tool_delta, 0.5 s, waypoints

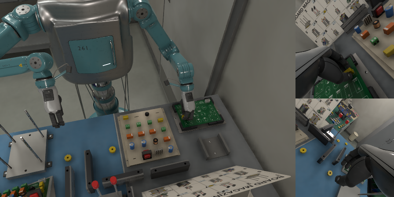R -327 695 492, 0 100 0, 24 0 -97, 34, tips 15 23 124, 21 71 125, 4 71 125. L 190 863 630, 0 100 0, -29 0 96, 8, tips 15 -35 125, 24 -57 126, 7 -58 126. Base. Camera 892, 1 76 65, 100 -1 0

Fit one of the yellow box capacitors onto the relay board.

R500500500t501500500m500500500 L500500500500500500507t500504500i500496500m500497500
